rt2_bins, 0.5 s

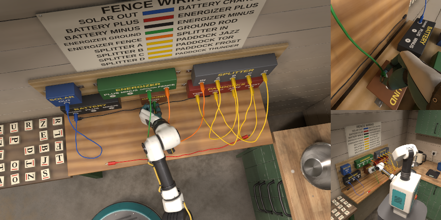R 596 -396 102, 75 -43 -50, 33 90 -28, 1, tips 15 35 124, 17 56 125, 7 45 63, -10 43 56, -22 42 51. Base. Camera 244 -340 1293, 26 -8 -96, -29 -96 0

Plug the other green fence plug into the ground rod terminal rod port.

0 123 129 127 128 128 128 255 126 113 137 125 142 137 128 128 128 128 128 128 128 128 128 128 128 128
